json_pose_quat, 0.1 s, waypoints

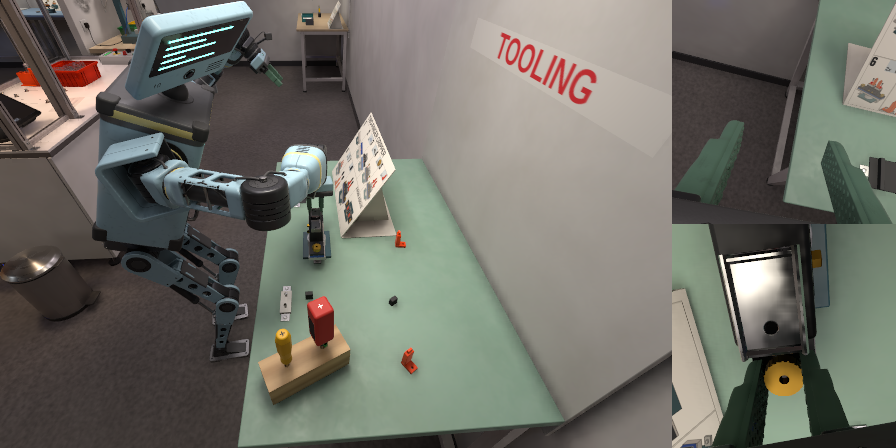R 467 -190 928, 0 0 -100, -100 6 0, 24. L 427 350 1186, 65 -10 -76, -15 -99 0, 58. Base. Camera 335 -997 1590, 18 73 -66, 97 -23 1
{"right": {"position": [0.467, -0.190, 0.928], "rotation": [0.003, -0.685, 0.728, 0.000], "gripper": 0.024}, "left": {"position": [0.427, 0.350, 1.186], "rotation": [0.027, 0.935, -0.068, 0.347], "gripper": 0.058}, "base": [0.000, 0.000, 0.000]}

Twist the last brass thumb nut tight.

{"right": {"position": [0.467, -0.190, 0.929], "rotation": [0.002, -0.687, 0.727, 0.000], "gripper": 0.034}, "left": {"position": [0.427, 0.349, 1.186], "rotation": [0.027, 0.935, -0.069, 0.348]}}
